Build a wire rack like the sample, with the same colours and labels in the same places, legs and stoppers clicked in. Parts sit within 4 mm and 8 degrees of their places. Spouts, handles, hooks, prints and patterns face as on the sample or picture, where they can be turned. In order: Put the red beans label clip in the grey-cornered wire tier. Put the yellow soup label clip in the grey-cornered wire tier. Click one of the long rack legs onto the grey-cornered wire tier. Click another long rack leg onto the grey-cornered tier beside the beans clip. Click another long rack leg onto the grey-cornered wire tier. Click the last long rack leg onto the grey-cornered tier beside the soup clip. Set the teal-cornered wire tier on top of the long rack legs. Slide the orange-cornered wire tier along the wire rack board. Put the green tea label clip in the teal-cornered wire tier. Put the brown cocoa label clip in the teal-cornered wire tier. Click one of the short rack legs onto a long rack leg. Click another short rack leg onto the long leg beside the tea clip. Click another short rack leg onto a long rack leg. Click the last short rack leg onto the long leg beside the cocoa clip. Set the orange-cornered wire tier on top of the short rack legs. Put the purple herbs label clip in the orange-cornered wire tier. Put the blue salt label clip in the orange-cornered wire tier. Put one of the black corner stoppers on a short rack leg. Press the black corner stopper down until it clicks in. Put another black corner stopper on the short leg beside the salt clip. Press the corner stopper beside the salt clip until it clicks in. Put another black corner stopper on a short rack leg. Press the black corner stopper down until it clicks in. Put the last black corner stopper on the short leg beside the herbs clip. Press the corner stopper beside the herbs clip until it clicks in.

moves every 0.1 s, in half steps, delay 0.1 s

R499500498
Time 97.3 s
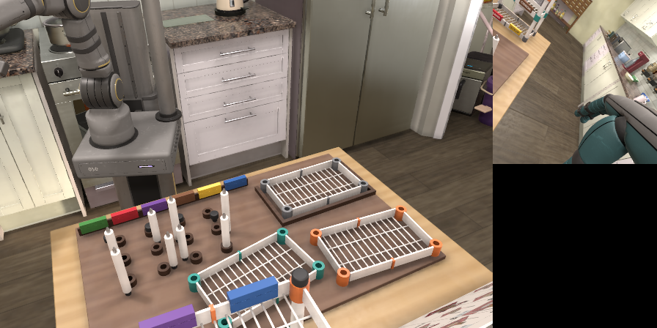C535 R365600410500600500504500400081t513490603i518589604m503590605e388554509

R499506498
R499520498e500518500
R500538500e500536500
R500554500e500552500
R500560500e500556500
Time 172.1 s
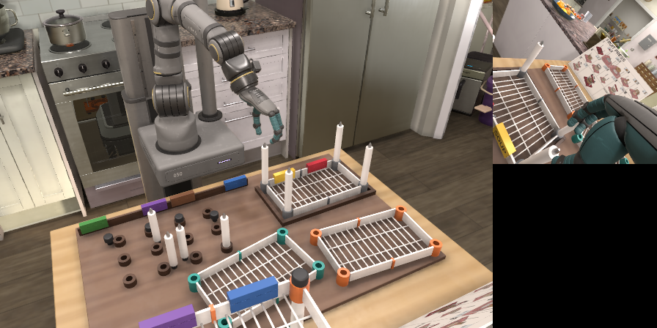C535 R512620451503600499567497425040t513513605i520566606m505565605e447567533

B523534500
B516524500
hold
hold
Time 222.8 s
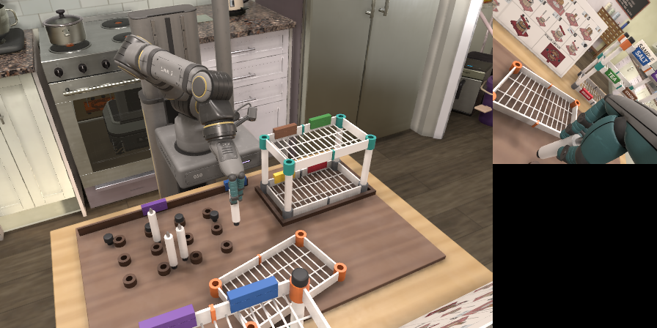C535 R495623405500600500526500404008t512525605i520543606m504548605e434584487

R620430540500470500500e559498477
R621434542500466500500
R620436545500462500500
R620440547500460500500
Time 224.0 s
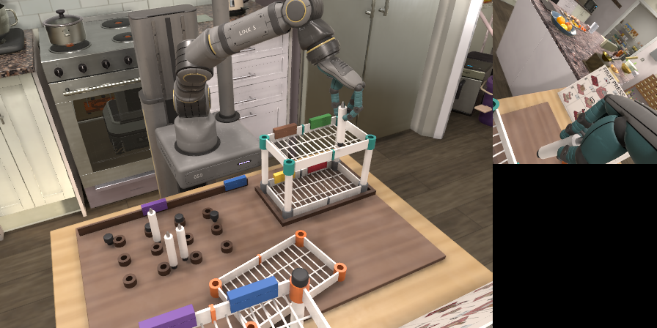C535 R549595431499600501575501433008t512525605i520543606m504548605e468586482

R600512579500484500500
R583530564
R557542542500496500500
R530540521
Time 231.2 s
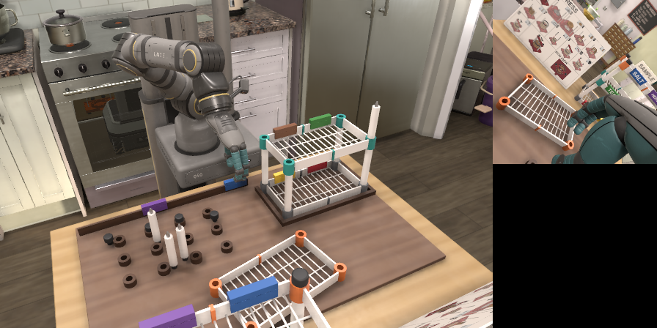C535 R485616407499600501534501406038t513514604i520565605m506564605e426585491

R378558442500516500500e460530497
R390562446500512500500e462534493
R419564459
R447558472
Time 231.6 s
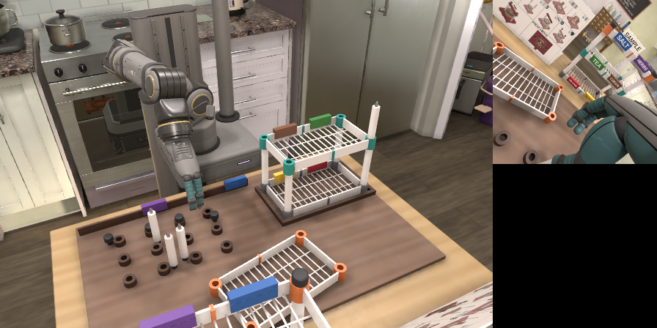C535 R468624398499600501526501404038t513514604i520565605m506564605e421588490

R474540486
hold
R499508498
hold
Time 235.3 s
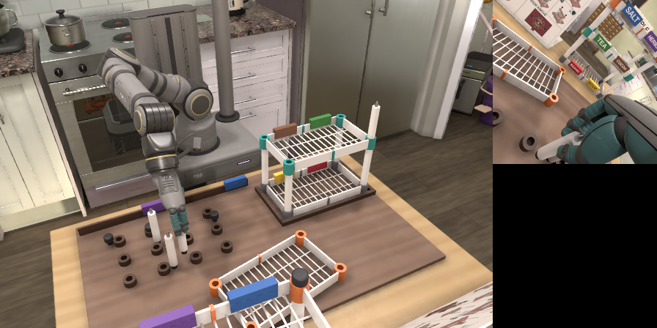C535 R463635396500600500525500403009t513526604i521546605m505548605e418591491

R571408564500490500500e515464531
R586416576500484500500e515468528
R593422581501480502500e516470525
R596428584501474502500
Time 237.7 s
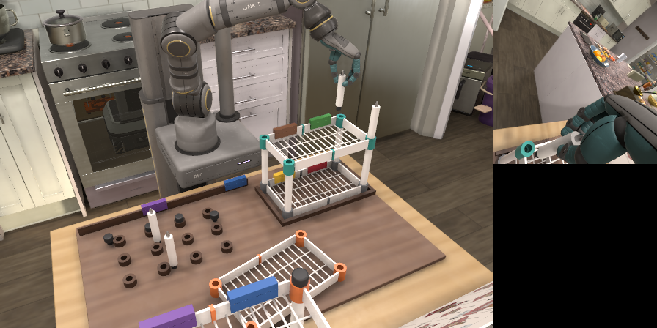C535 R555598472499600500589501454008t513526604i521546605m505548605e457574495

R503512501502500499500
hold
hold
hold
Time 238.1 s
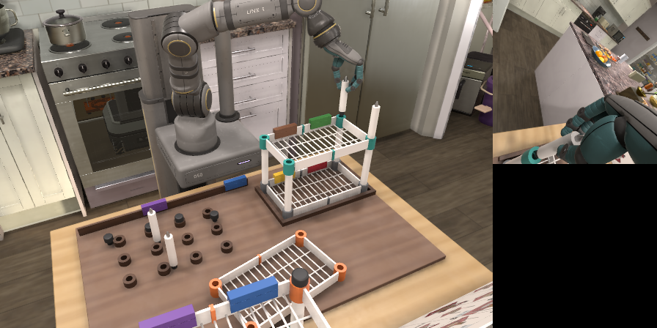C535 R557601474499600501589501454008t513526604i521546605m505548605e457574495

hold
hold
R496498498
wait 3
Ri497491497m500493497
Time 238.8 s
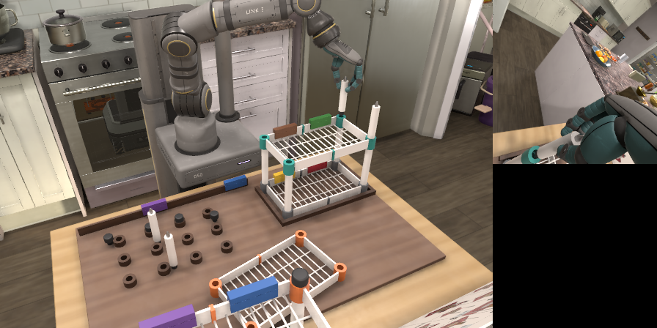C535 R556601474499600501589501454008t513526604i521546605m505548605e457574495

hold
hold
R500500500
R501502502498500501500
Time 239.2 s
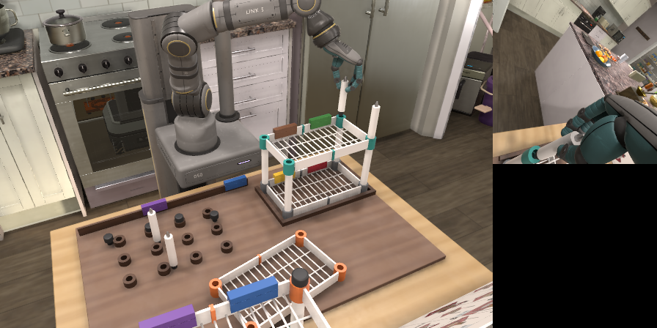C535 R556601474499600501589501454009t513526604i521547606m506548605e457574495

R502504503
R501508502
R500510500
R499510498
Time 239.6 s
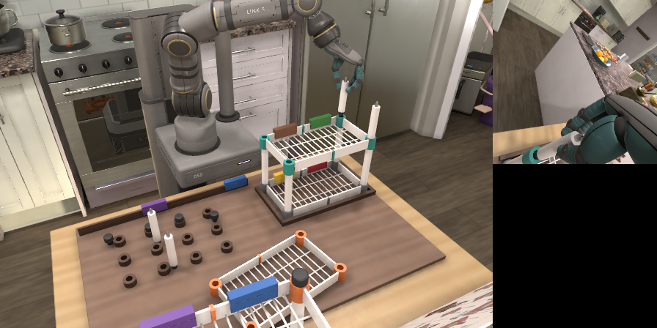C535 R557602474499600500589501454009t513526604i521547606m506548605e457574495

R499510498
R499512498
R499510498
hold
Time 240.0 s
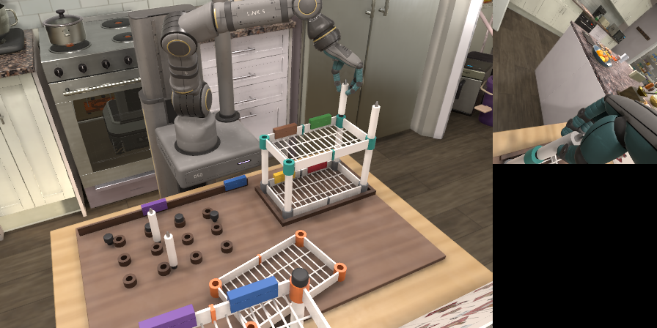C535 R557604474499600500589501454009t513526604i521547606m506548605e457574495

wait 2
R499500498t502518494i497489496
R499504498t503521492i497488494m499491495
R499508498i497487494m499490495
R499512498t503522491
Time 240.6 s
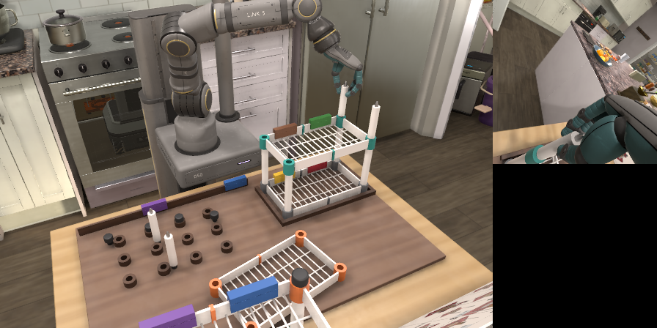C535 R557605474499600500589501454008t513526604i520546606m506548605e457574495

R497514499
R497516499
R499520498
R501524497
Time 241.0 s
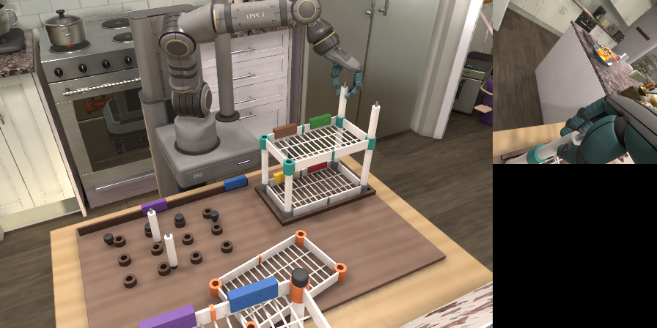C535 R557606474499600500589500454008t513526604i522546605m506548605e456574495

R501526497
R499530498t502521492i496490496m499490495
R501500497501500502500
hold
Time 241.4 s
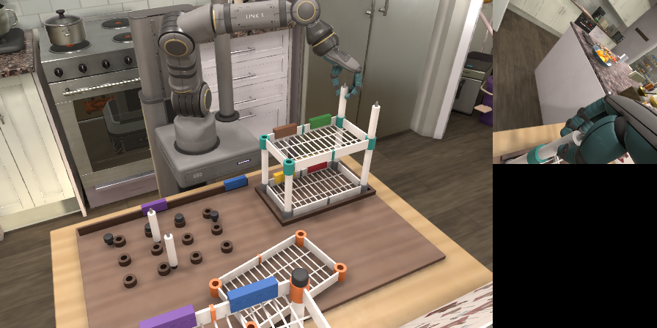C535 R557607474500600499589500454008t513526604i521545605m505548604e456574495

hold
hold
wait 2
R498500497499500503500t501514496i498493497m500493497
Rt500503499i500498499m500498499
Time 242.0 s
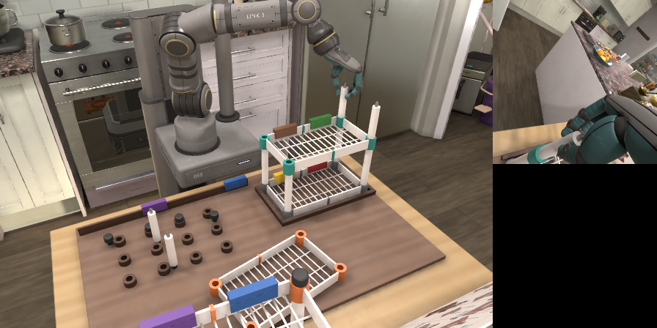C535 R557606474499600500589501454008t513526604i520546605m505548605e456574495

R499498498t500499500i500501500m500501500
Rt500499500i500501500m500502500
R499496498t500499500i500502500m500502500
R499492498t500498500i500502500m500503500
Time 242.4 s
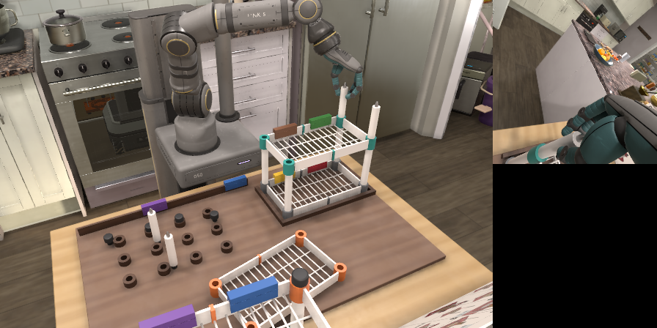C535 R557606474498600499589502454012t513524604i520548606m505550605e457574495

R499478498t500493500i501510500m500508500
R497462495t500488500i499515499m500513500
R488446484t500490500i499514500m500512500
R472438468t500495500
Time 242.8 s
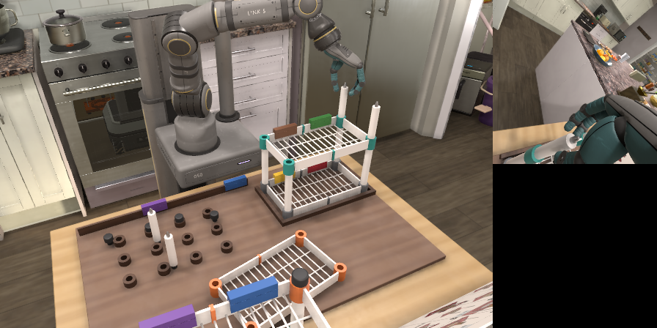C535 R557602474498600499589502454031t513516604i520559605m505560605e458574496

R446448444502504499500t500499500
R420468425502510499500e450506489
R399494412500518500500e430508490
R390512409500524500500
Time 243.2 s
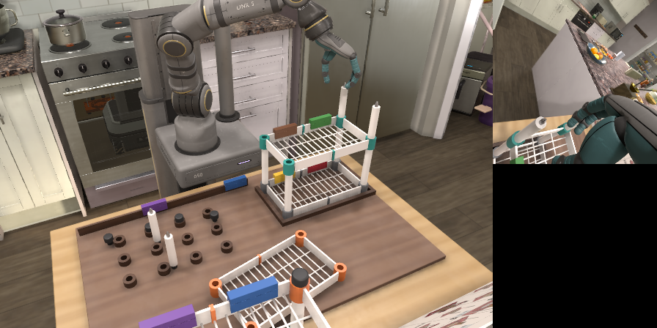C535 R548595465499600500588501452039t513513604i520565606m505565605e455574495

R386524409500530500500
R387530411500534500500
R387534411498538501500
R387534411498542501500
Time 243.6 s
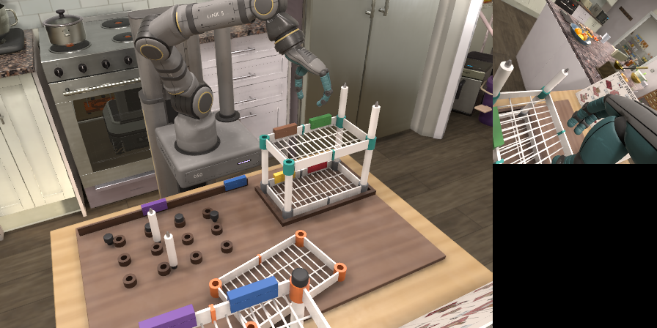C535 R531599450499600500578501438039t513513604i520565606m505565605e442576495

R387536411500546500500
R385534412500548500500
R385536412500550500500e464506518
R387534411498550501500
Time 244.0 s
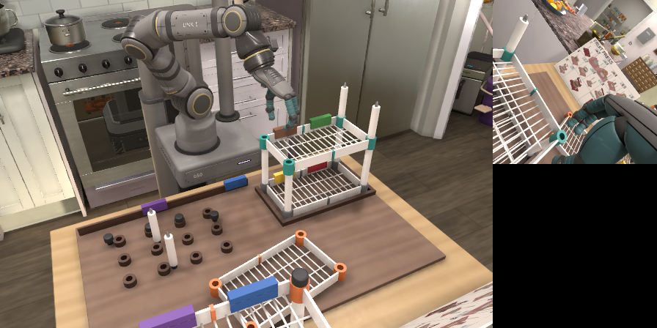C535 R513604436499600500560501420039t513513604i520565606m505565605e433576498

R387536411500550500500
R388536410500548500500
R387536411500546500500
R388538410498544501500
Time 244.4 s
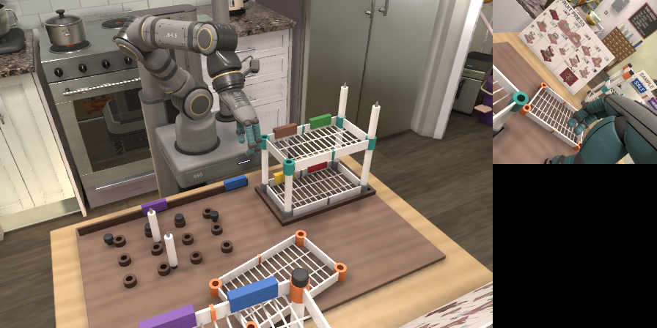C535 R495610421500600501536501407039t513513604i520565606m505565605e429577500

R388540412498542501500e493510485
R390542411498538501500e491516475
R390546411498534501500e489524467
R392548412498530501500e488530463
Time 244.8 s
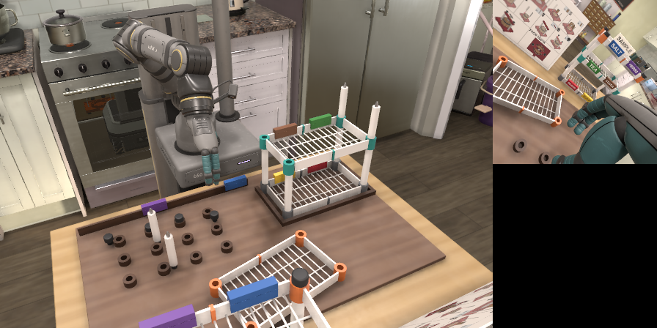C535 R474618405499600500512500401039t513513604i520565606m505565605e428579497

R398556418498522501500
R407560424500514500500
R429562443500508500500
R454556461
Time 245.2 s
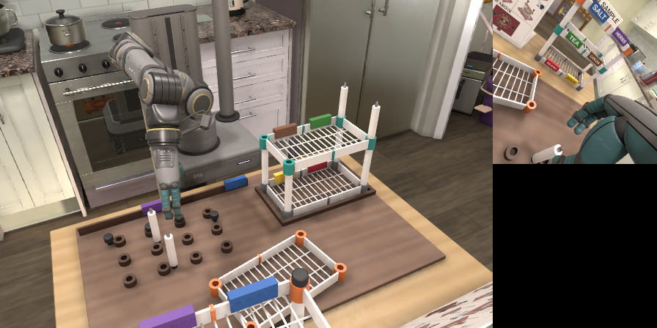C535 R459627392500600501502501400039t513513604i520565606m505565605e426586490

R477540482
R490520492498500501500
hold
hold
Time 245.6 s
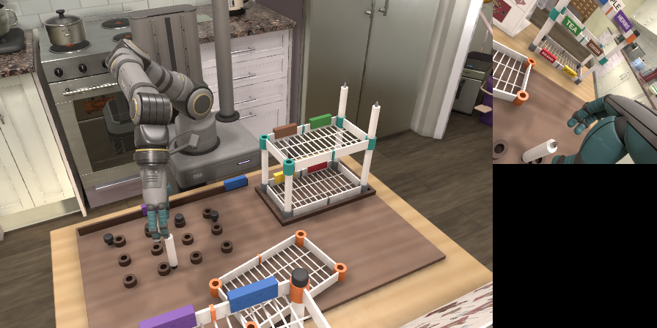C535 R456632390499600500501500400039t513513604i520565606m505565605e425587489

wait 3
R503500501
hold
R503500501
hold
hold
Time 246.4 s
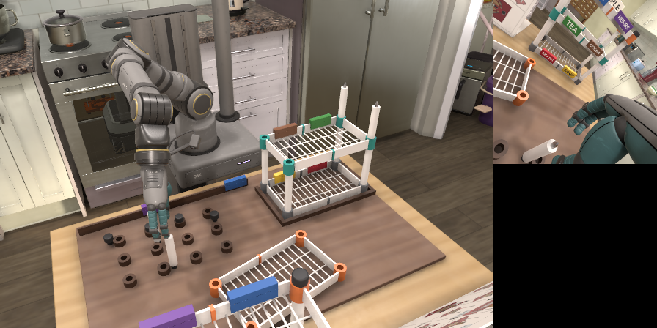C535 R456632390499600500501500400039t513513604i520565606m505565605e425587489

R503512501t500505500i500495500m500495500
R504526500
R504544500499498498500t500505500i500494500m500495500
R504552500t500504500i500494500m500495500e487514494
R502552499t500503500i500494500m500495500
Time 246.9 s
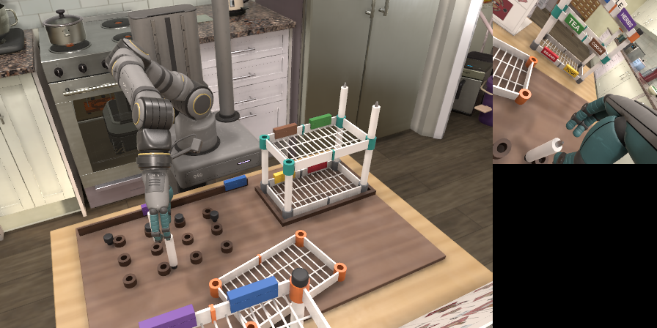C535 R457635390499600500501500400030t513518604i520560606m505560605e424587489

R500544500t500503500i500494499m500495500
R500530500t500503500i500494499m500495500
R500516500t500504500i500495500m500495500
Ri500496500m500495500
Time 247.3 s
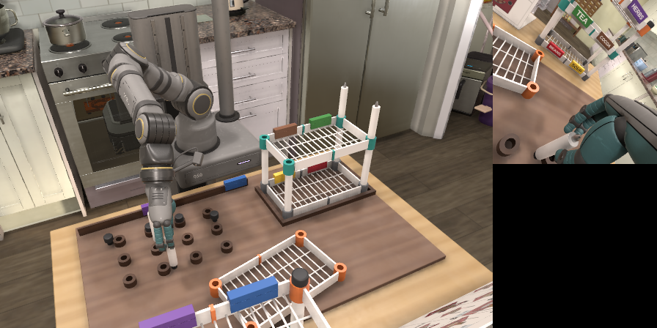C535 R457643390500600499502499400018t513522604i520552605m505553605e423589488

R499502498t500504500i500496500m500495500
Rt500504500i500495500m500495500
Rt500499500m500495500
Rt500504499i500499499m500499499
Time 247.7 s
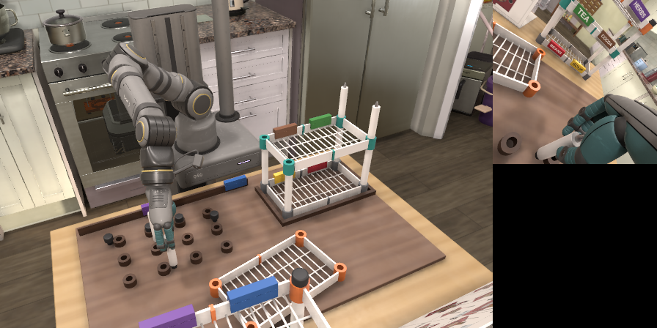C535 R457643390500600499502499400012t513524605i520548606m505549606e423589488

Rt501510497i499498498m500497498
Rt501517495i499496498m500496497
Ri499495498m500494497
R502490499i499493498m500493497
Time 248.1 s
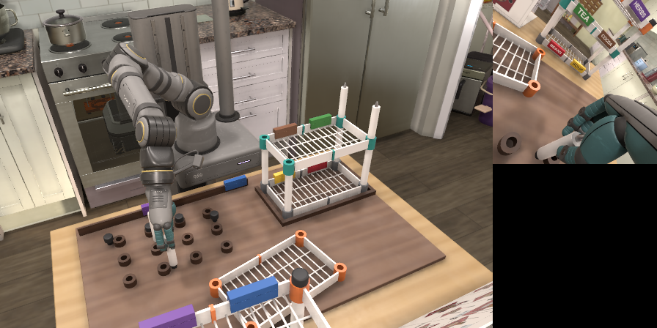C535 R457644390500600499502499400010t513526604i520548605m505549605e423589488

R503472501
R507446503
R511422507
R530408517502498499500
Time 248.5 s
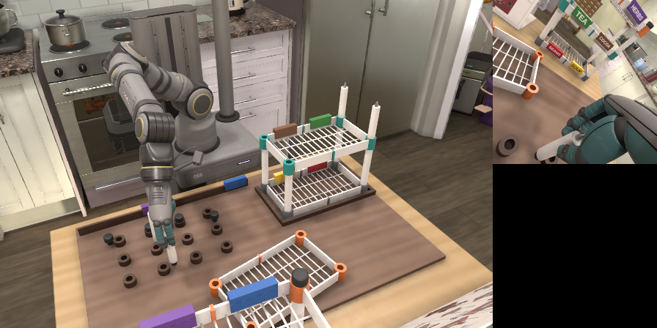C535 R458639390500600499502499400009t513526604i521547605m506549605e424588489

R556404529502492499500e520474513
R581408541500484500500e523474514
R596414551501478502500e523476514
R602420556501472502500
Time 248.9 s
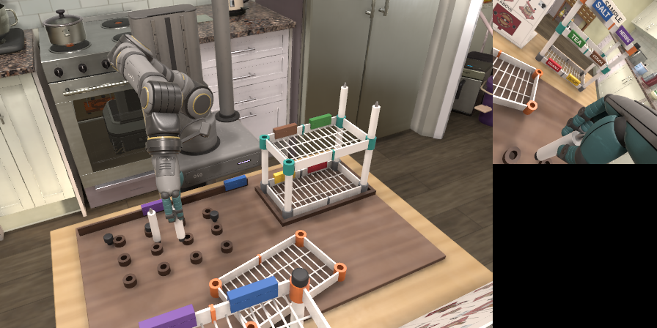C535 R466624395500600500507500400009t513526604i521547605m506549605e427584491

R605422557501468502500
R606424556500464500500
R606424556500462500500
R607426558502462499500
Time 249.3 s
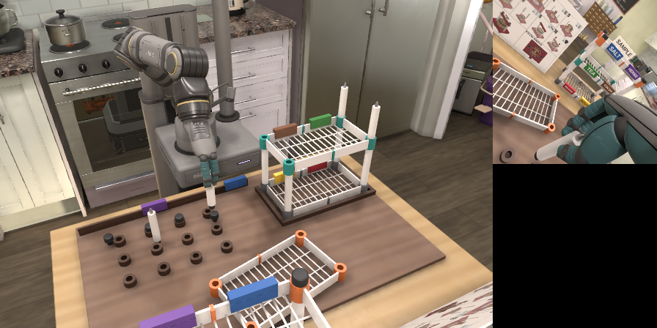C535 R483611404499600500524500403009t513526604i521547605m506549605e432580493

R607428558502462499500e535494488
R608432559500464500500e540496484
R611440560500468500500e545494486
R609458561500476500500e547492489
